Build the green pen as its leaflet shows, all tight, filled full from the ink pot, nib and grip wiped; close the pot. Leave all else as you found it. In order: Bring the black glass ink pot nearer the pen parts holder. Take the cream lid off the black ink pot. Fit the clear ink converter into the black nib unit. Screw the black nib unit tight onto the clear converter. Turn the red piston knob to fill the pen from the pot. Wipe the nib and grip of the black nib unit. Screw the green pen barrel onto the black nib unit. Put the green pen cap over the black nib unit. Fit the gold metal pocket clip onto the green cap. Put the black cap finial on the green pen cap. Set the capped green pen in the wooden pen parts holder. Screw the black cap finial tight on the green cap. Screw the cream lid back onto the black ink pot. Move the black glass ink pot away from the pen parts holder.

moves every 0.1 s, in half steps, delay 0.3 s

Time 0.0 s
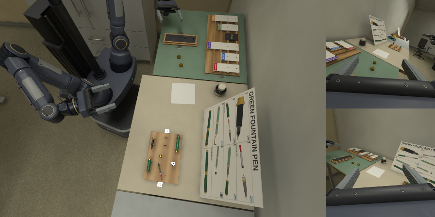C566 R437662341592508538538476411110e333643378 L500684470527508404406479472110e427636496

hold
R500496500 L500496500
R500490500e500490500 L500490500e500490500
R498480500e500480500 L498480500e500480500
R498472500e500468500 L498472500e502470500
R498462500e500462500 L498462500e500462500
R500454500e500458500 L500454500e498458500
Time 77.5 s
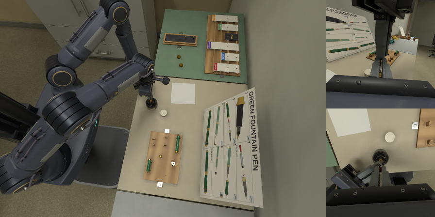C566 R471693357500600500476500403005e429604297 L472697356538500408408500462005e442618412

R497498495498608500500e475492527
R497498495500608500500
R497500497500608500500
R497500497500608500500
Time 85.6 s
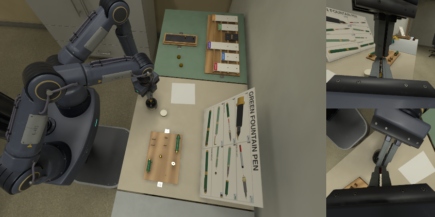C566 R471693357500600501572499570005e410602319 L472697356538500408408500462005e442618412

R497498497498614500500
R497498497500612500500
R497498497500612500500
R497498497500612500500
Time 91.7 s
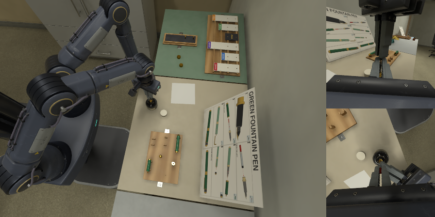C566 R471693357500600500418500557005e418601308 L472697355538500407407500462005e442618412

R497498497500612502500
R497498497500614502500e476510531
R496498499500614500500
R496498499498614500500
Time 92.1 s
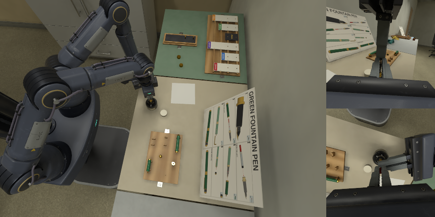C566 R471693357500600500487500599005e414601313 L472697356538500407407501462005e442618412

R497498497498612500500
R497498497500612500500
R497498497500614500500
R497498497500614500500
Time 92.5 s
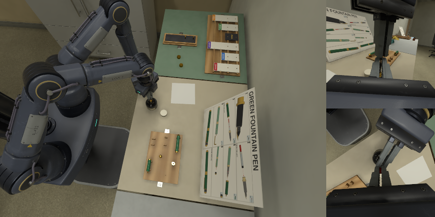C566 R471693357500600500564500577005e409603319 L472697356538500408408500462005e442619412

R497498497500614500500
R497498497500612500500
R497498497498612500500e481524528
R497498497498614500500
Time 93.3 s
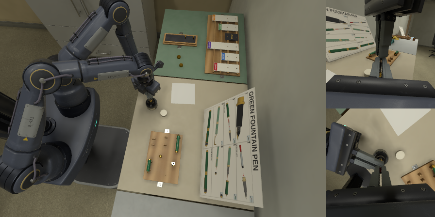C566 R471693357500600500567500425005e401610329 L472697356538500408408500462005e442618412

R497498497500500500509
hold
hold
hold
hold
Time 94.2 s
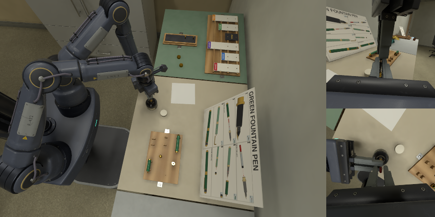C566 R471693357500600500557500418014e401610330 L472697356538500408408500462005e442618412

R499498498500390500500
R498498500500388500500e514488483
R498498500500390500500
R498498500500388500500
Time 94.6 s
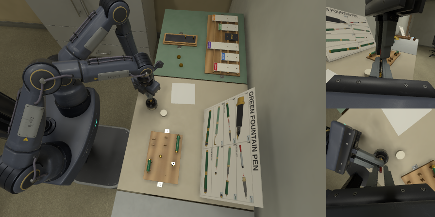C566 R471693357500600500586500449014e403608328 L472697356538500408408500462005e442618412

R499498498502388500500
R499498498502388500500
R497498497500388500500
R496500499500388498500
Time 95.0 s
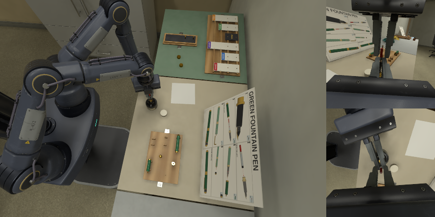C566 R471693357500600500596500528014e406605324 L472697356538500408408500462005e442618412

R498498500500386500500e517496481
R499498498500388500500
R499498498500388500500
R497498497500388500500
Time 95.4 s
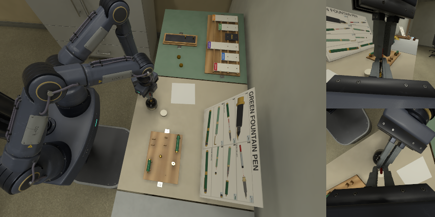C566 R471693357500600500545500589014e410602318 L472697356538500408408500462005e442618412

R499498498500386500500
R498500500500388500500
R498498500500388500500
R499498498500388500500
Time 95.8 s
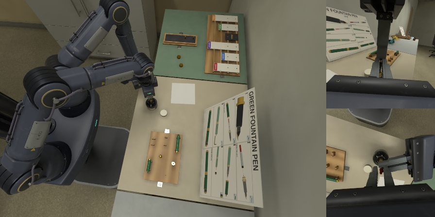C566 R471693357500600500466500594014e414601313 L472697356538500408408500462005e442618412

R499498498500386500500
R496498499500386500500
R496498499500388500500e517504481
R499498498500396500500
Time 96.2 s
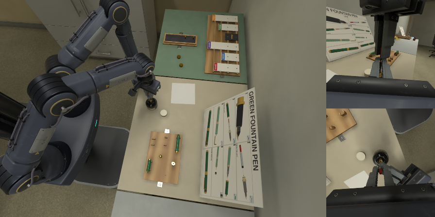C566 R471693357500600500408500539014e419601308 L472697356538500408408500462005e442618412

R499498498500432500500
hold
hold
R496500499502500500493
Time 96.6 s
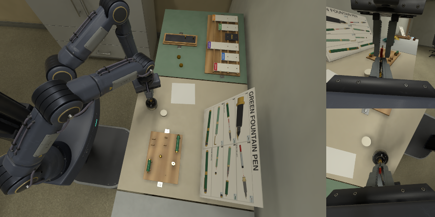C566 R471693357500600500407500464014e423602303 L472697356538500408408500462005e442618412

hold
R499498498
hold
R499498498
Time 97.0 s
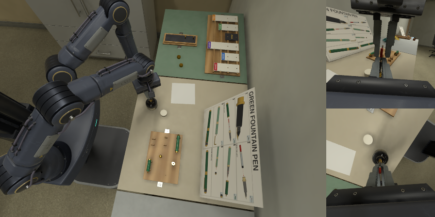C566 R471693357500600500409500460014e424602302 L472697356538500408408500462005e442618412

hold
R497500497498508500500
R497500497498546500500
R497500497500588500500
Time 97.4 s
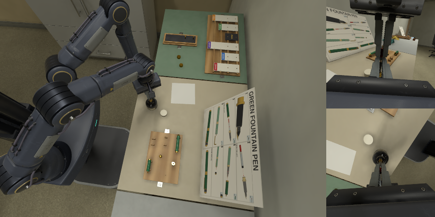C566 R471693357500600501408500460005e424602302 L472697356538500408408500462005e442618412

R497498497500610500500
R497498497500612500500
R496498499500614500500
R496500499500614500500
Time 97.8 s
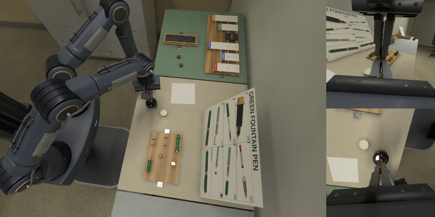C566 R471693357500600500401500510005e421601305 L472697356538500408408500462005e442618412

R497500497500614500500e474502531
R497498497500614500500
R497498497500612502500
R497498497500612502500
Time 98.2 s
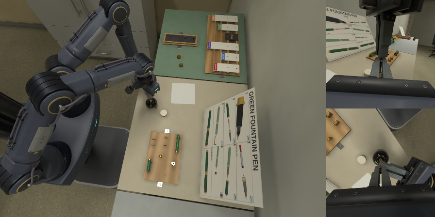C566 R471693357500600500432500574005e418601309 L472697356538500408408500462005e442618412

R497500497500614500500
R497500497500612500500
R497498497500612500500
R497498497498610500500
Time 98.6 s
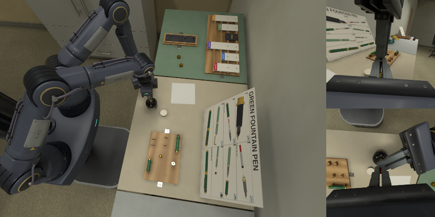C566 R471693357500600500518500598005e412602316 L472697356538500408408500462005e442618412

R497500497498614500500e476516531
R497500497500612500500
R497500497500614500500
R497498497500612500500
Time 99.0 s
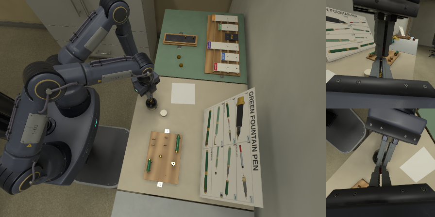C566 R471693357500600500578500563005e409603319 L472697356538500408408500462005e443618412

R497498497500610500500
R497500497500610502500
R497500497500614502500e483524527
R497500497498604500500
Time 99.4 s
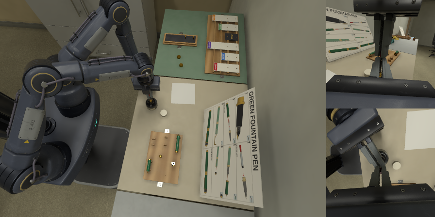C566 R471693357500600501599500486005e405606325 L472697356538500407407500462005e442618412

R496498499498566500500
R497498497500524500500
hold
hold
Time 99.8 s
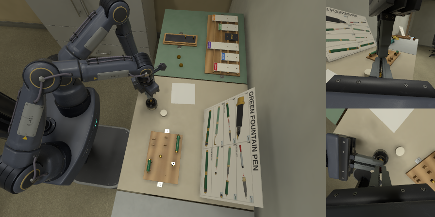C566 R471693357500600500561500421005e401609330 L472697356538500408408500462005e443618412

hold
R498500500500500500515
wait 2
R497498497
hold
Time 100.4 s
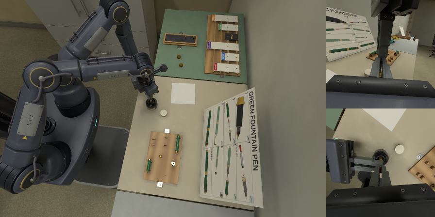C566 R471693357500600500557500418005e401610330 L472697356538501408408500462005e442618412

hold
R499494498
R497474495
R496452491500492498500 L499494498
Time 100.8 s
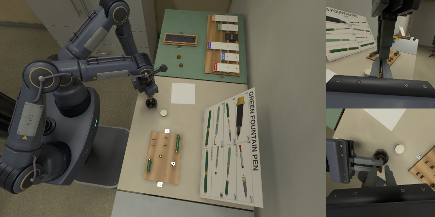C566 R471693357500600500558500418020e401610330 L472697356538500408408500462005e442618412

R496448483507460497500 L497474497
R495456476514428495504 L497448497
R498464467518410492500 L498418500e464426479
R496468462517406490500 L498402500504500499500
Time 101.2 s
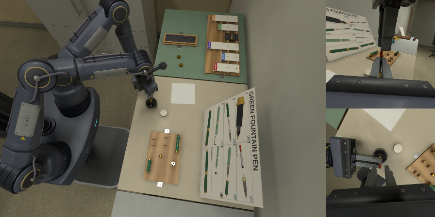C566 R471686356501600501562500421020e400607329 L472696356538500408408500462005e442618412

R497472460516408485500 L499420498522502495500
R497474460516408483500 L498446500540506489500
R497478458515410481500 L504466501550510487500
R500478457516408477500e512460423 L512474503557512487500
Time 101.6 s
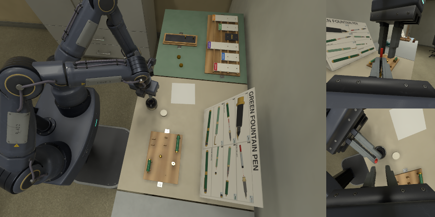C566 R471679349502599514597502474024e400595317 L472679356538503408408502462005e435604408

R498478456515408473500 L519492505557516485500
R498480456515410471500 L524510510555518486500
R500482457514412466500 L526526510554520488500
R498480456513410464500 L524536510556524490500
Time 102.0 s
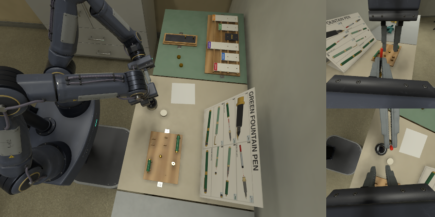C566 R470674339504596528588483545024e403583297 L474673356532538413406526477005e417583398

R496480456513414462500 L521538509553526492500
R498480454514414458500 L518540510553528492500
R498482454512416456500 L516540510551530493500
R498482456511418453500 L516540510550532497500
